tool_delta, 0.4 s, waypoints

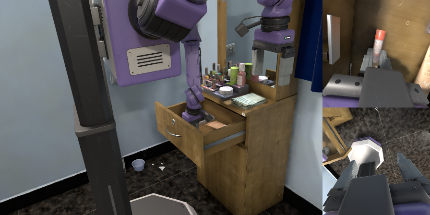R 276 240 677, 0 100 0, 33 0 -95, 94. L 89 628 1056, -7 99 15, 86 -1 50, 18. Base. Camera 1159, -4 41 91, 100 9 0

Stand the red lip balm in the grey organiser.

R500500500 L527532408475462464482 B500500500
